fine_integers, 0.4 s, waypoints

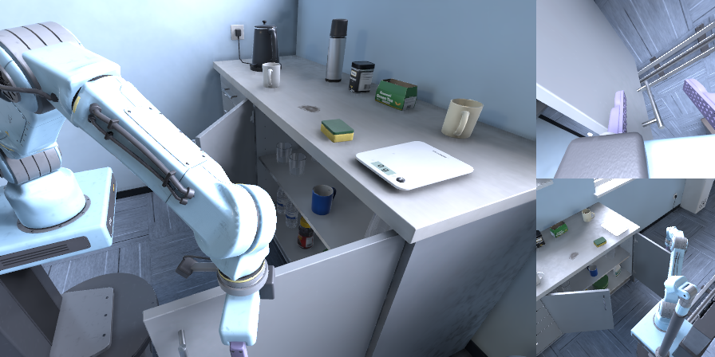R 437 -514 806, 5 -3 -100, -43 -90 0, 72. Base. Camera 370 -764 1223, 31 78 -54, 93 -37 -1
43702,-51380,80636,30501,-6849,869,7157,0,0,0

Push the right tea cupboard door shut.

44431,-46075,80619,30662,-5903,851,7157,1,-3,0
